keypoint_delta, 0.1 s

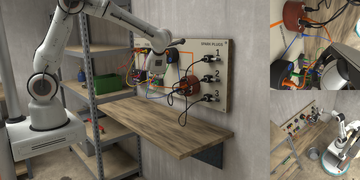R 112 214 1374, -6 3 100, -6 100 -4, 0, tips 24 52 154, 27 78 156, 9 64 89, -14 60 80, -31 59 73. Base. Camera 1315, -2 26 97, 100 7 0

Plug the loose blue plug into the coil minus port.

R513500510500496500499505500t504525487i505476485m500500500r500500500l501499500 B500500500
